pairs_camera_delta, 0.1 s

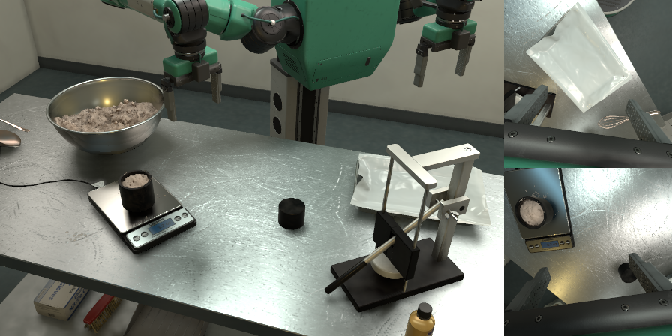R -126 -137 1190, 2 81 58, 75 -39 53, 110. L 421 -208 1212, 1 81 58, 89 -27 36, 110. Camera 1758, -1 -81 -58

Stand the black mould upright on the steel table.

R: position x=-34 y=+32 z=+15 rotation rx=+0.1 ry=-6.8 rz=-4.3 | L: position x=+1 y=-1 z=+0 rotation rx=-0.1 ry=+0.0 rz=+0.0
